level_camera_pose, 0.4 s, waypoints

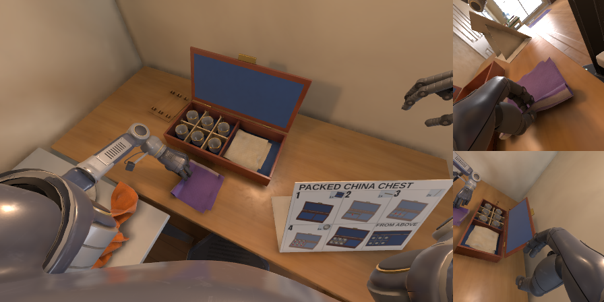R 417 278 266, -18 97 18, -69 -26 67, 42, tips 15 18 125, 24 75 125, 6 75 125, -10 40 66, -21 39 60. L -176 674 288, 20 97 -9, -89 22 40, 0, tips 17 -44 122, 25 -59 126, 5 -57 125, -10 -43 56, -22 -42 51. Base. Head 9 59. Camera 1477, 0 86 52, 100 0 0
R604570316482597518431474567042t500500500i500500500m500500500r500500500l500500500 L456668322520597491411522540000t500500500i500500500m500500500r500500500l500500500 B500500500 E500500

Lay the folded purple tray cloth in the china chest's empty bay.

R604570316481597518431474567042 L458663321516598492410518541000t502477489i497516494m499514493l501501501
